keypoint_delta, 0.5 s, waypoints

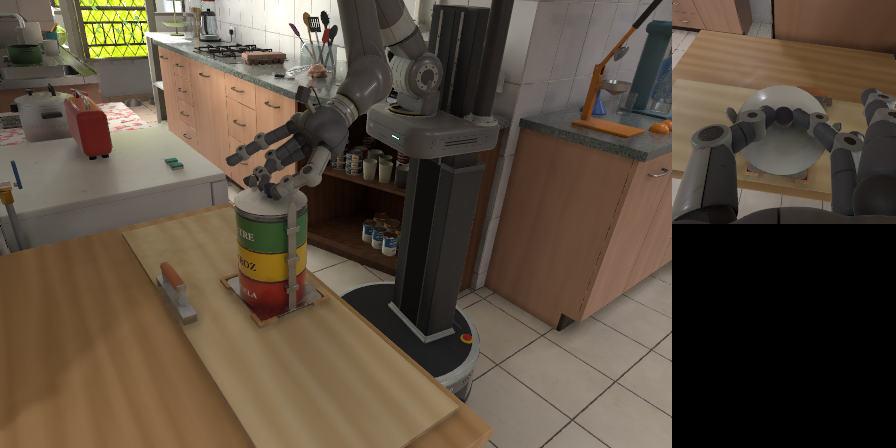R -98 321 754, -61 57 -55, -67 0 74, 17, tips 0 -22 175, 30 98 175, 0 19 177, -30 99 175. Camera 559, 2 46 89, 100 -4 0

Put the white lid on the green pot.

R500510500490501512510501489t500509497i500500500m500486495r500500500
